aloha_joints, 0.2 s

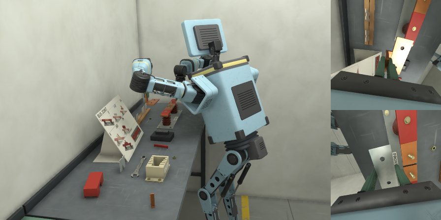R joints 128 11 -93 109 104 -85 -24, 364 26 162, 0 0 -100, 86 51 1, 49. L joints 146 61 -104 115 -69 97 -7, 414 303 240, 1 0 -100, -87 -49 0, 8. Torso joints 444. Base. Camera -1003 1587 724, 67 -68 -29, -72 -69 -4
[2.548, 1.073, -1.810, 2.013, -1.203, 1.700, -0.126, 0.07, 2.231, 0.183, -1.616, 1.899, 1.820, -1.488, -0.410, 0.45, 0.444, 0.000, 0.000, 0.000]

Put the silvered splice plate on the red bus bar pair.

[2.549, 1.071, -1.808, 2.008, -1.196, 1.704, -0.127, 0.00, 2.212, 0.165, -1.621, 1.796, 1.807, -1.504, -0.491, 0.36, 0.444, 0.000, 0.000, 0.000]
